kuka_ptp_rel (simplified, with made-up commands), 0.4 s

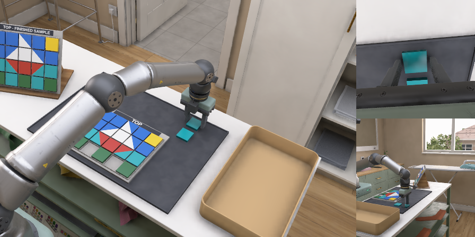R joints 9 63 -14 48 13 70 -19, 725 -169 886, 0 0 -100, 0 -100 0, 54. Torso joints 509. Base. Camera -135 -557 1818, 63 33 -70, 53 -85 7

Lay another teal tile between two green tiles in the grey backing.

PTP_REL {A1 -0.08, A2 -0.47, A3 -0.01, A4 0.49, A5 -0.03, A6 -0.03, A7 -0.01}
GRIP(39.3)
